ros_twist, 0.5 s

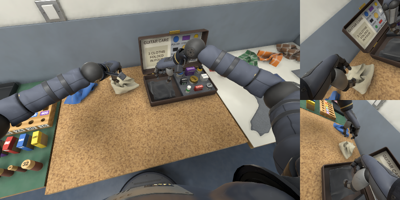R 573 -137 146, 0 0 -100, 58 81 0, 21, tips 15 22 124, 15 72 125, 6 44 75, -10 40 66, -21 39 59. L 632 82 134, 23 -8 -97, -91 33 -24, 17, tips 15 -25 124, 15 -70 125, 6 -43 74, -10 -40 66, -21 -39 60. Base. Head -8 55. Camera 122 -10 626, 57 -8 -82, -14 -99 0

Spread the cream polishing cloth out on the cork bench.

right_twist: {linear: {x: -0.063, y: 0.007, z: 0.000}, angular: {x: 0.00, y: 0.01, z: -0.19}}
right_gripper: {position: 0.021}
right_thumb: {thumb_x: 0.000, thumb_y: 0.000, thumb_z: 0.000}
right_index: {index_x: 0.000, index_y: 0.000, index_z: 0.000}
right_middle: {middle_x: 0.000, middle_y: 0.000, middle_z: 0.000}
right_ring: {ring_x: 0.000, ring_y: 0.000, ring_z: 0.000}
right_little: {little_x: 0.000, little_y: 0.000, little_z: 0.000}
left_twist: {linear: {x: 0.097, y: 0.055, z: -0.093}, angular: {x: -0.04, y: -0.22, z: 0.63}}
left_gripper: {position: 0.015}
left_thumb: {thumb_x: 0.000, thumb_y: -0.001, thumb_z: 0.000}
left_index: {index_x: 0.001, index_y: 0.002, index_z: 0.001}
left_middle: {middle_x: 0.000, middle_y: 0.000, middle_z: 0.001}
left_ring: {ring_x: 0.000, ring_y: 0.000, ring_z: 0.000}
left_little: {little_x: 0.002, little_y: 0.000, little_z: -0.003}
cmd_vel: {linear: {x: 0.000, y: 0.000}, angular: {z: 0.000}}
head: {pan: 0.00, tilt: 0.00}
